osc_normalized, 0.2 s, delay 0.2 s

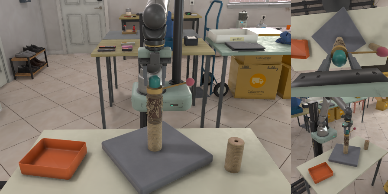R 490 1 320, 0 0 -100, 1 100 0, 51. Base. Camera 1335 -32 641, -91 0 -41, 1 100 -2

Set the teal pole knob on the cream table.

[0.000, 0.000, 0.000, 0.000, 0.000, 0.000, 0.46, 0.000, 0.000, 0.000]
